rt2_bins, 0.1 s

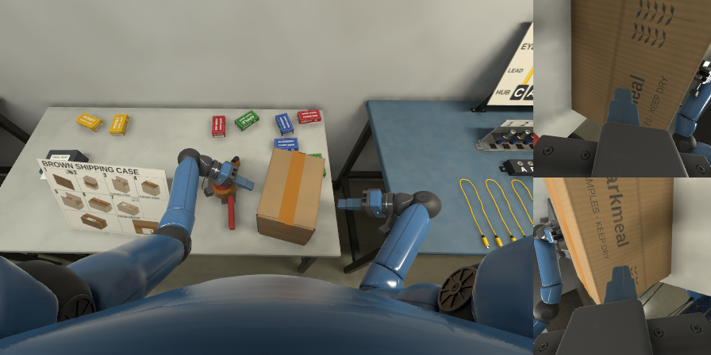R 397 -244 968, 23 81 -54, -9 -54 -84, 0. L 487 60 921, -19 -86 -47, -10 -46 88, 0. Base. Head 0 61. Camera 95 0 1702, 48 0 -88, 0 -100 0

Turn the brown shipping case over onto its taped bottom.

0 136 131 114 136 128 128 255 128 128 128 128 128 128 254 128 128 128 128 128
